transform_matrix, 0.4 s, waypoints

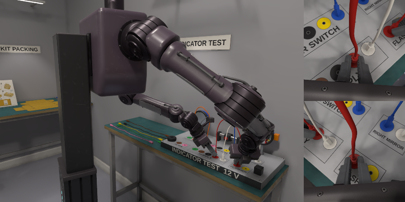R 543 -205 858, 35 51 -79, 82 -58 -1, 12. L 514 -86 858, 53 -32 -79, -49 -87 1, 12. Base. Camera -227 -774 1316, 48 85 -21, 87 -49 1
right matrix: 0.459 0.817 0.351 0.543 0.642 -0.577 0.505 -0.205 0.615 -0.007 -0.789 0.858; gripper: 0.012
left matrix: 0.687 -0.495 0.532 0.514 -0.381 -0.869 -0.316 -0.086 0.619 0.015 -0.785 0.858; gripper: 0.012
base: 0.000 0.000 0.000

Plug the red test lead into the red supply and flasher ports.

right matrix: 0.473 0.816 0.332 0.540 0.652 -0.578 0.491 -0.207 0.593 -0.015 -0.805 0.847; gripper: 0.000
left matrix: 0.701 -0.500 0.508 0.512 -0.397 -0.866 -0.304 -0.082 0.592 0.011 -0.806 0.845; gripper: 0.000
